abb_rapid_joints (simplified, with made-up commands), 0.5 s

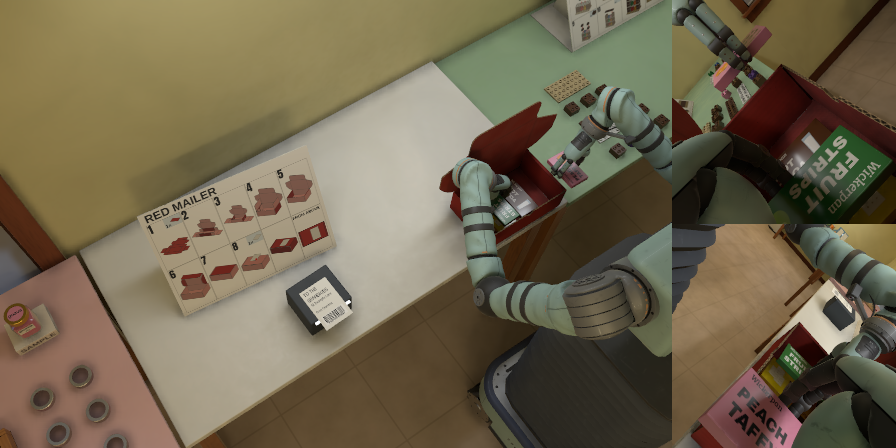R joints 27 19 -10 108 106 -128 -5, 406 -122 911, 0 0 -100, 0 100 0, 47, tips 14 9 105, 17 68 105, 4 68 105. L joints 35 13 -19 84 89 -106 -23, 461 54 846, -1 0 -100, 0 100 0, 45, tips 14 -8 105, 18 -66 105, 3 -65 105. Torso joints 291. Base. Camera -116 890 2404, 42 -26 -87, -54 -84 -1
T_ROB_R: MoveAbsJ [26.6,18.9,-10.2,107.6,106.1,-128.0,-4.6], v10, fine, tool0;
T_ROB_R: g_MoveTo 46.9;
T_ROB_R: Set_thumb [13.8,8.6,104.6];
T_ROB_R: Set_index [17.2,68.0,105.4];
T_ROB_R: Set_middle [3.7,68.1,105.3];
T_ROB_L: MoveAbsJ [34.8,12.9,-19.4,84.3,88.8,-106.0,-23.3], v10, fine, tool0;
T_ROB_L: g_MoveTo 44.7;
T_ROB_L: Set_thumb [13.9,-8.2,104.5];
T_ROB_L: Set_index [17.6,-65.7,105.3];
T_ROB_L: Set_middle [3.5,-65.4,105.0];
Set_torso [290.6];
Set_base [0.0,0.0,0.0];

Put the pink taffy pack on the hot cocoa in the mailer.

T_ROB_R: MoveAbsJ [26.6,19.0,-10.2,107.6,106.2,-128.0,-4.6], v10, fine, tool0;
T_ROB_R: g_MoveTo 32.3;
T_ROB_R: Set_thumb [13.9,25.4,102.7];
T_ROB_R: Set_index [17.1,57.2,103.6];
T_ROB_R: Set_middle [3.3,62.0,104.2];
T_ROB_L: MoveAbsJ [33.5,12.7,-21.3,79.6,85.4,-99.1,-30.3], v80, fine, tool0;
T_ROB_L: g_MoveTo 30.7;
T_ROB_L: Set_thumb [13.9,-13.2,104.5];
T_ROB_L: Set_index [17.6,-62.7,105.3];
T_ROB_L: Set_middle [3.4,-63.4,105.0];
Set_base [0.0,-0.1,0.0];
